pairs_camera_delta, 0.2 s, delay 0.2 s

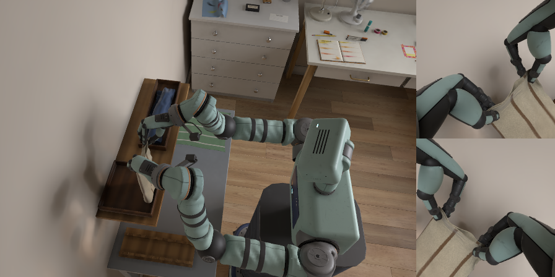R -188 7 911, -49 65 58, -86 -25 -44, 0, tips 14 27 104, 18 37 104, 6 38 106. L -198 79 860, -41 19 89, 82 50 27, 0, tips 13 -24 104, 17 -37 103, 3 -36 104. Base. Camera 2111, 4 -55 -83

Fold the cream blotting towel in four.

R: position x=-23 y=+14 z=+26 rotation rx=-0.1 ry=-1.1 rz=+0.8 thumb thumb_x=+0 thumb_y=+16 thumb_z=-5 index index_x=-3 index_y=-9 index_z=-5 middle middle_x=-1 middle_y=-6 middle_z=-3 | L: position x=-24 y=+13 z=+25 rotation rx=+0.4 ry=-1.1 rz=+0.6 grip=-1 thumb thumb_x=+0 thumb_y=-6 thumb_z=-2 index index_x=+0 index_y=+3 index_z=-1 middle middle_x=+0 middle_y=+0 middle_z=+0 | base forward=+0 left=+0 turn_left=+0.0
